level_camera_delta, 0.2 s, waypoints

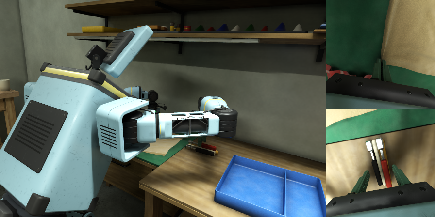R 232 458 1030, 0 100 -1, 49 0 87, 64. L -42 492 1322, 6 100 -3, -50 0 -86, 2. Base. Camera 513, 1 27 96, 100 -5 0

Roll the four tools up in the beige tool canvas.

R500507501 L500500500500500500499 B500500500
